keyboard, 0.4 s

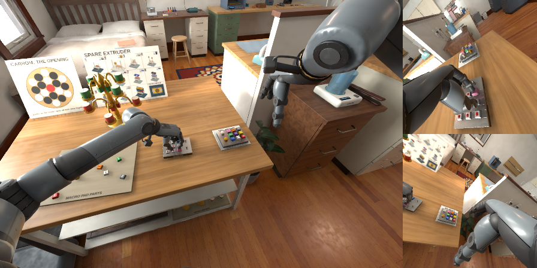R 183 262 352, 0 100 0, 7 0 100, 96, tips 17 -13 122, 29 106 123, 6 107 125, -18 107 121. L -115 556 465, 5 100 0, -87 5 -50, 8, tips 17 -29 124, 25 -62 124, 6 -44 75, -13 -40 67. Camera 1404, 0 72 70, 100 0 0

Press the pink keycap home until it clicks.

L> a1 r28 z4
